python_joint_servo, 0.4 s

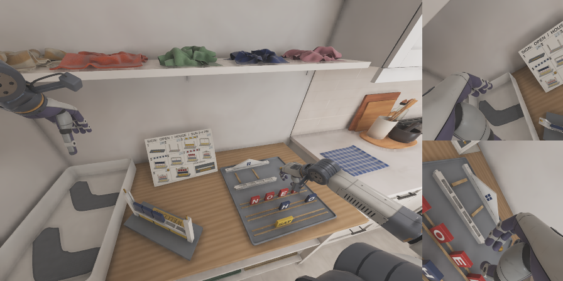R joints -40 61 34 113 49 -52 -2, 412 -552 187, 4 -31 -95, 99 12 0, 25, tips 15 27 124, 24 67 125, 6 66 125, -10 40 66, -22 39 59. L joints 94 43 -62 99 67 -98 49, 592 200 510, 0 0 -100, -100 0 0, 96, tips 15 12 123, 21 -106 124, 4 -106 125, -13 -107 122, -28 -104 102. Torso joints 865. Base. Head -22 35. Camera 132 -33 744, 76 -30 -57, -37 -93 0
right.servo_j([-0.702, 1.059, 0.597, 1.970, 0.856, -0.910, -0.033])
right.gripper.move(0.025)
right.move_thumb(0.015, 0.027, 0.124)
right.move_index(0.024, 0.067, 0.125)
right.move_middle(0.006, 0.066, 0.125)
right.move_ring(-0.010, 0.040, 0.066)
right.move_little(-0.022, 0.039, 0.059)
left.servo_j([1.638, 0.746, -1.075, 1.730, 1.173, -1.706, 0.854])
left.gripper.move(0.096)
left.move_thumb(0.015, 0.012, 0.123)
left.move_index(0.021, -0.106, 0.124)
left.move_middle(0.004, -0.106, 0.125)
left.move_ring(-0.013, -0.107, 0.122)
left.move_little(-0.028, -0.104, 0.102)
torso.move(0.865)
base.move(0.000, 0.000, 0.000)
head.move(-0.377, 0.612)

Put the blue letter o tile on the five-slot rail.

right.servo_j([-0.741, 1.003, 0.640, 1.681, 0.971, -0.748, -0.239])
right.move_thumb(0.015, 0.026, 0.124)
right.move_little(-0.021, 0.039, 0.060)
left.servo_j([1.635, 0.746, -1.077, 1.732, 1.170, -1.703, 0.855])
torso.move(0.867)
